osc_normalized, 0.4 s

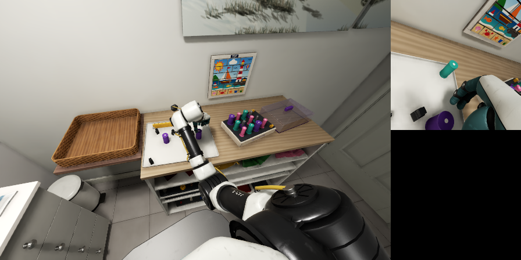R 533 -319 92, 0 0 -100, 61 -79 0, 43, tips 15 18 125, 24 76 126, 7 77 126, -10 41 66, -21 39 60. Base. Head -29 46. Camera 68 -42 641, 60 -33 -73, -48 -88 0

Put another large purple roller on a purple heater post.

[0.003, -0.003, -0.164, 0.000, 0.000, 0.000, 0.04, 0.000, 0.000, 0.000, 0.000, 0.000, 0.000, 0.000, 0.000, 0.000, 0.000, 0.000, 0.000, 0.000, 0.000, 0.000, 0.000, 0.000, 0.000, 0.000, 0.000]
